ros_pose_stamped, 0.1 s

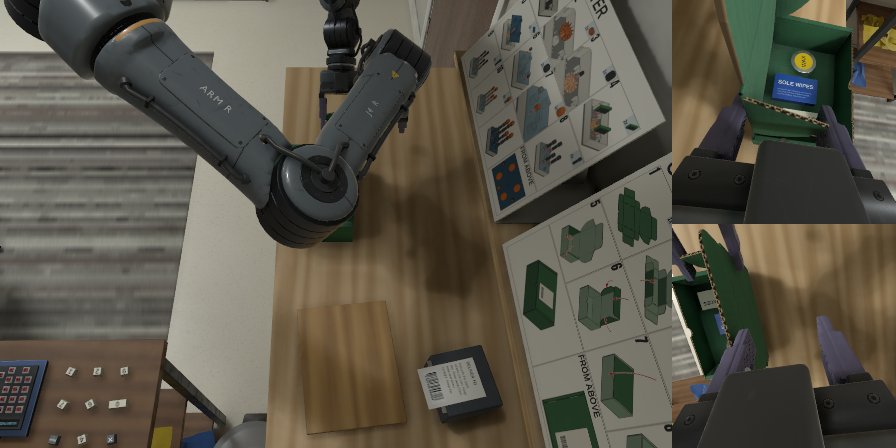R 429 -57 1074, 13 35 -93, 99 -4 12, 64. L 348 56 946, -2 -76 -64, -100 2 0, 69. Base. Camera 316 -733 1831, 2 51 -86, 100 -1 1
right_pose: {position: {x: 0.4286, y: -0.0572, z: 1.0744}, orientation: {x: -0.702, y: -0.686, z: -0.170, w: 0.082}}
right_gripper: {position: 0.0643}
left_pose: {position: {x: 0.3477, y: 0.0565, z: 0.9461}, orientation: {x: 0.635, y: -0.647, z: 0.295, w: 0.301}}
left_gripper: {position: 0.0685}
base: {forward: 0.0000, left: 0.0000, turn_left: 0.000}

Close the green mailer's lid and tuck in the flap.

right_pose: {position: {x: 0.4275, y: -0.0537, z: 1.0757}, orientation: {x: -0.702, y: -0.688, z: -0.166, w: 0.078}}
left_pose: {position: {x: 0.3479, y: 0.0563, z: 0.9463}, orientation: {x: 0.635, y: -0.647, z: 0.295, w: 0.301}}
left_gripper: {position: 0.0586}
base: {forward: -0.0002, left: -0.0002, turn_left: 0.000}
